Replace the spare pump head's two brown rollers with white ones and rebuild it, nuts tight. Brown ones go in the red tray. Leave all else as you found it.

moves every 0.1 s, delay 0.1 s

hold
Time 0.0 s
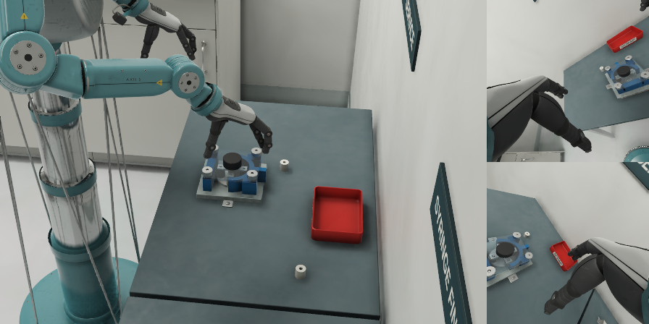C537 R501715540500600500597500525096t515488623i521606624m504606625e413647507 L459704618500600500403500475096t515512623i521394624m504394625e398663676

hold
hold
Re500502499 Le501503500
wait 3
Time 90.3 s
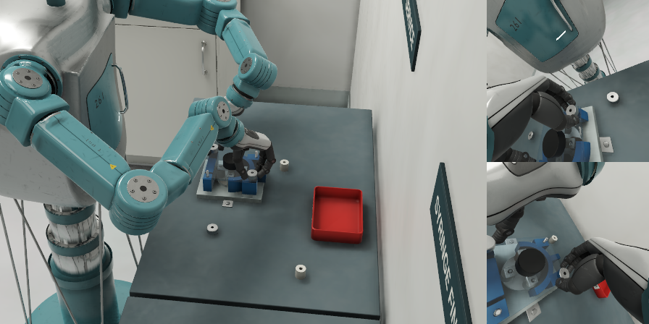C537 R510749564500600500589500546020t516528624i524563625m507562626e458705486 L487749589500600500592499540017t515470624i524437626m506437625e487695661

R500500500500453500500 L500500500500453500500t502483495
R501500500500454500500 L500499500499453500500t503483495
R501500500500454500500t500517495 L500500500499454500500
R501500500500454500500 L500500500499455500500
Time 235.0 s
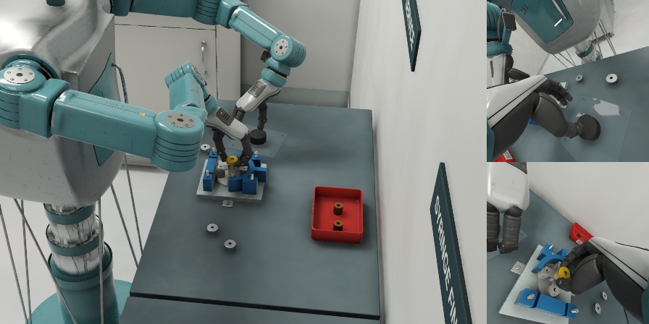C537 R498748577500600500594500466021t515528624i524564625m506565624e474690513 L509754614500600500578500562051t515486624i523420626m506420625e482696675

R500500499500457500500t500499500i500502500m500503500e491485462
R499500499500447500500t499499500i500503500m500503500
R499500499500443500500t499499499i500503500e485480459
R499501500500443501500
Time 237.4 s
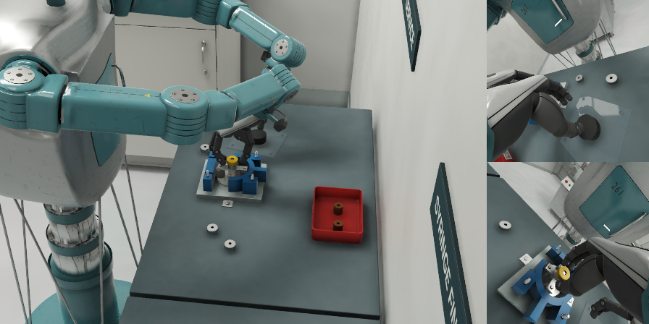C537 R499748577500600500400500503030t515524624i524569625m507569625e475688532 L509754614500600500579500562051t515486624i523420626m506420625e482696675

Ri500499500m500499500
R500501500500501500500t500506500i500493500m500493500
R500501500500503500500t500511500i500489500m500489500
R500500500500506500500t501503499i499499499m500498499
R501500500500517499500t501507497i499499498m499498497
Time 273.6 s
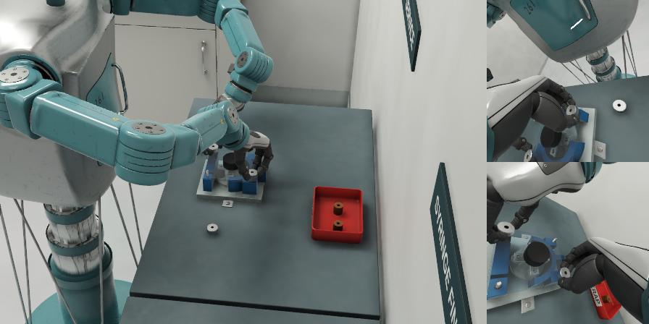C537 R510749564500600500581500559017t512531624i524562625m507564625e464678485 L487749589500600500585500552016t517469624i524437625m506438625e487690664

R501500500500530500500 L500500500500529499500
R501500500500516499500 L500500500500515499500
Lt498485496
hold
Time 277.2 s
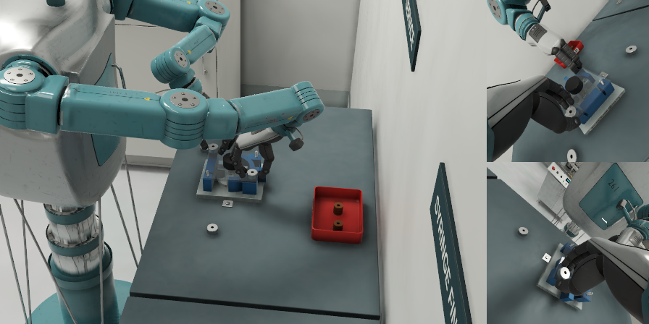C537 R510748564500600500402500522028t515525624i523568625m507568625e475689530 L487748589500600500404500529028t515474624i524432625m506431625e482705667

R500500500499501500500t500505500i500490500m500495500 L500500500500502500500t500495500i500509500m500505500
R500500500499503500500t500504500i500496500m500495500 L500500500500503500500t500501500i500505500m500505500
R501500500500508500500t500503499i500500499m499498499 L500500500500507500500i500500499m500505500
R501501500500520500500t501510497i499497498m499496498e498499476 L500501500500519500500t500493498i499503499m500502499
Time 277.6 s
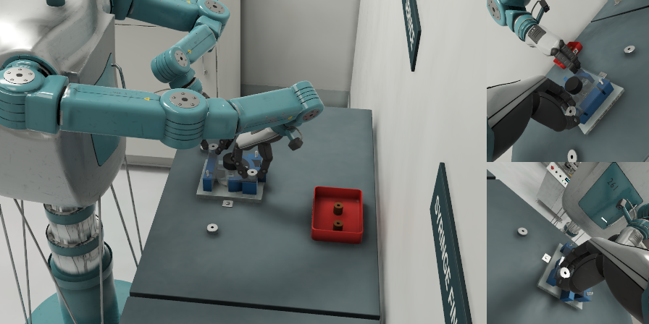C537 R510748564500600499403500524019t515529625i524563626m507564626e475689529 L487748589500600500405500531020t515472625i524438626m506437626e481705668

R501501500500533499500t502516495i499493498m499493497 L500501500500533500500t501486497i499506499m500503498
R500500499500546499500i499492498m500492497 L500501500500546500500t501485497i499506499m500503498
R500500500501552500500i499491498m500491497e486504438 L500500500500552500500t501486496i499507498m500505498e494471533
R500500500502550500500 L500500500500550501500t500485495i499508497m500506497e499466522
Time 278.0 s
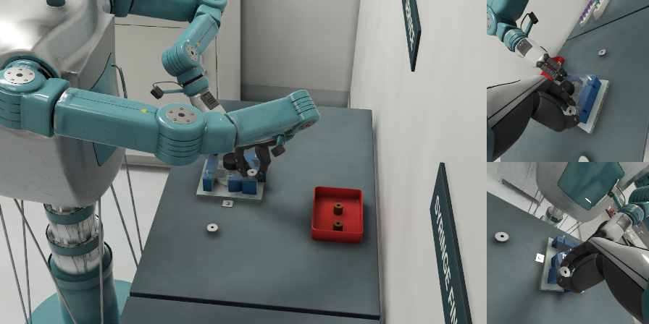C537 R510749564501600499423502563017t515532624i524564625m506564625e474690514 L487749589500600501428500569017t516471624i524439626m506438625e479699679

R500499500501546500500 L501500500500546501500t501483495i499509497m500507497
R500500500501544500500t501515495 L501500500499542501500
R500500500501542500500 L501500500499541500500
R500499500501540500500e487484473 L502500500500540500500
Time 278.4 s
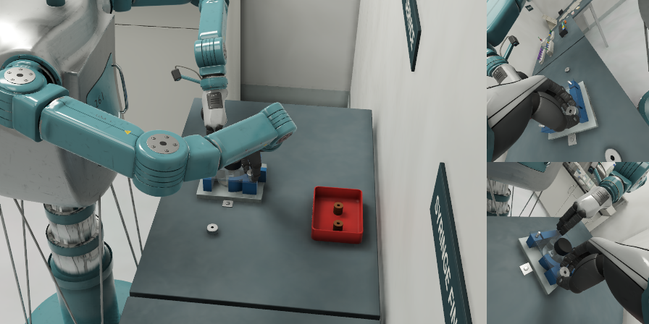C537 R510749564500600499481501598017t516531624i524563625m506563625e467690493 L486749589500600501488499599017t515470624i524439625m507438625e480687684

R500500500501538500500 L502500500500539500500
R500500500501536500500e494477487 L501500500500537500500
R500500500501535501500e495488491 L501500499500535500500
R500500501501535501500e494509493 L501500499500536500500
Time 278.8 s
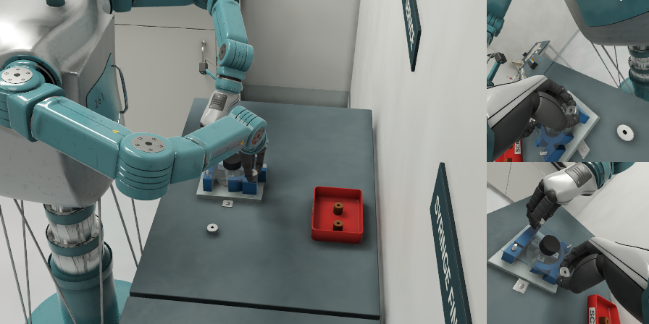C537 R510749564501600499536501593017t515531624i524563625m506563625e463682485 L487749589500600500542500591016t516470624i525438626m507438625e483687677

R500500501500539500500e492532496 L501500500500540500500
R500500501500543500500e493544503 L501500499500543499500
R501499500501544500500 L501500499500542499500
R501499500501541500500 L501500499501540500500
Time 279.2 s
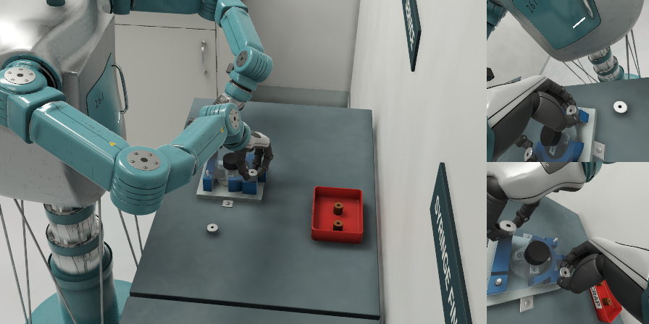C537 R510749564500600499580501561017t514531624i524562625m506563625e460692483 L487749589500600499584500554016t517469624i525438626m507438625e487689665

R501499500500529499500 L501500499501529500500t499485495i497510496
hold
R501499500499504500500 L500500500500504499500
Rt503514496i498494498m500494497
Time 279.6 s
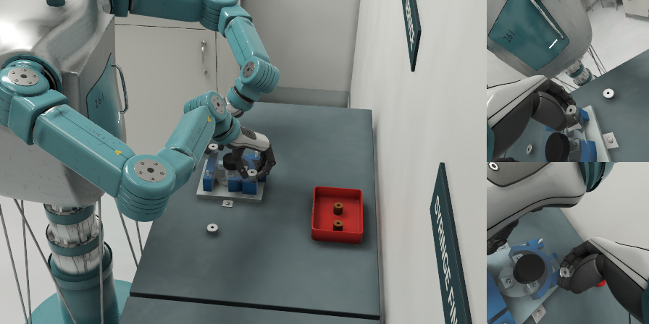C537 R510749564501600500597499524017t514531624i524562625m506563625e462698488 L487749589499600500599501517016t517469624i524437625m507438625e489690655

R501499500500500500500t503511497i498495498m500495498
Rt503513496
Rt502515496i499493498m500494498
Rt501511497i499495499m500496498 Lt498489497i499508498m499505498
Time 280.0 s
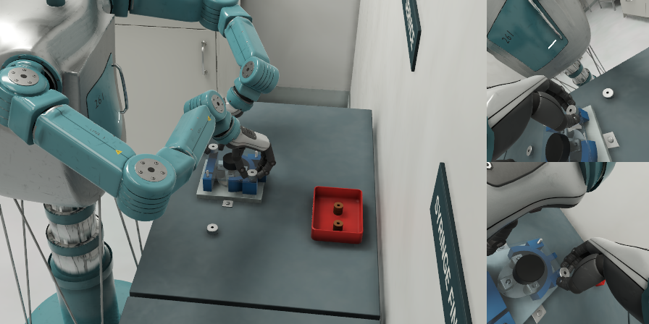C537 R510749564501600500597499523017t515530624i523563625m507563625e462698488 L487749589500600499599501516017t517469624i524438625m507438625e489690655

Rt500503499i500499499m500499499 L501500499501499500500t499497499i500502499m500501499
R501500500500496500500t500499500i500501500m500501500 L501500499501496500500t500501500i500499500m500499500
R501500500500483500500t500499500i500501500m500501500 L500500500501483499500t500502500i499499500m500499500
R500500499500470501500t500499500i500502500m500502500 L500500500501470499500t500502500i499499500m500499500
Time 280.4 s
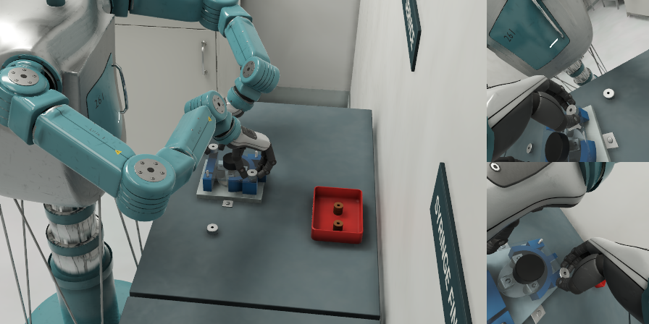C537 R510749564501600500596499528020t515528624i524563625m507563625e462698488 L487749589500600500598501521020t517471624i524436626m507436625e489690655

R500501499500461501500t500498500i500503500m500503500e495483485 L500500501500462500500t500502500i500498500m500498500e493500535
R500501499500458500500t500497500i500503500m500503500 L500500500500459500500t500503500i500497500m500497500
R500500499500458500500 L500500501500458500500
R500500499500459500500t500499500m500502500 L499500501500458500500m500498500e490494533
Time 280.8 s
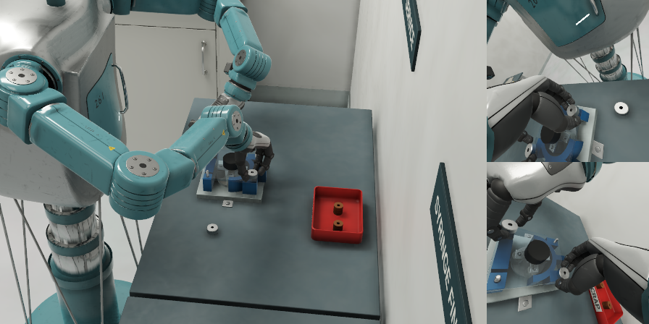C537 R510749564500600500566500575026t515526624i524567625m507567625e460692483 L487749589501600501571499570025t517473624i524433626m507434625e486690668

R501500500500459500500i500501500 L500500500499459500500t499501500
R500500500500459500500 L500500500499460500500m500499500
R500500501500459500500i500501500e512505520 L499500500499460501500
R499501501500459500500 L499500500500460501500t499500500e493500514
